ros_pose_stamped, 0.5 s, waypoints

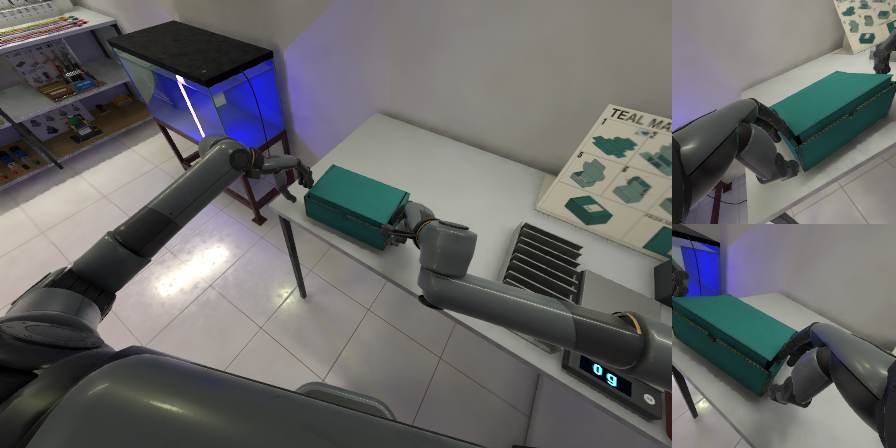R 512 -37 877, 17 31 -94, 98 -11 14, 41, tips 17 18 124, 26 75 124, 6 75 124, -15 76 121. L 585 227 878, -3 -36 -93, -88 45 -14, 40, tips 17 -18 123, 26 -75 124, 6 -75 124, -15 -76 121. Base. Camera 123 17 1378, 59 14 -79, 23 -97 0
right_pose: {position: {x: 0.5117, y: -0.0368, z: 0.8769}, orientation: {x: -0.725, y: -0.664, z: -0.171, w: 0.058}}
right_gripper: {position: 0.0405}
right_thumb: {thumb_x: 0.0169, thumb_y: 0.0182, thumb_z: 0.1235}
right_index: {index_x: 0.0261, index_y: 0.0750, index_z: 0.1245}
right_middle: {middle_x: 0.0056, middle_y: 0.0753, middle_z: 0.1245}
right_ring: {ring_x: -0.0152, ring_y: 0.0758, ring_z: 0.1209}
left_pose: {position: {x: 0.5848, y: 0.2265, z: 0.8777}, orientation: {x: 0.503, y: -0.844, z: 0.150, w: 0.109}}
left_gripper: {position: 0.0399}
left_thumb: {thumb_x: 0.0171, thumb_y: -0.0184, thumb_z: 0.1233}
left_index: {index_x: 0.0261, index_y: -0.0746, index_z: 0.1242}
left_middle: {middle_x: 0.0056, middle_y: -0.0750, middle_z: 0.1242}
left_ring: {ring_x: -0.0151, ring_y: -0.0755, ring_z: 0.1214}
base: {forward: 0.0000, left: 0.0000, turn_left: 0.000}

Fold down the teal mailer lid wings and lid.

right_pose: {position: {x: 0.5126, y: -0.0330, z: 0.8766}, orientation: {x: -0.725, y: -0.664, z: -0.171, w: 0.058}}
right_gripper: {position: 0.0402}
right_thumb: {thumb_x: 0.0171, thumb_y: 0.0181, thumb_z: 0.1235}
right_index: {index_x: 0.0260, index_y: 0.0754, index_z: 0.1245}
right_middle: {middle_x: 0.0056, middle_y: 0.0748, middle_z: 0.1245}
right_ring: {ring_x: -0.0156, ring_y: 0.0755, ring_z: 0.1209}
left_pose: {position: {x: 0.5842, y: 0.2236, z: 0.8777}, orientation: {x: 0.503, y: -0.844, z: 0.150, w: 0.109}}
left_gripper: {position: 0.0401}
left_thumb: {thumb_x: 0.0168, thumb_y: -0.0183, thumb_z: 0.1232}
left_index: {index_x: 0.0259, index_y: -0.0747, index_z: 0.1242}
left_middle: {middle_x: 0.0056, middle_y: -0.0749, middle_z: 0.1241}
left_ring: {ring_x: -0.0155, ring_y: -0.0753, ring_z: 0.1214}
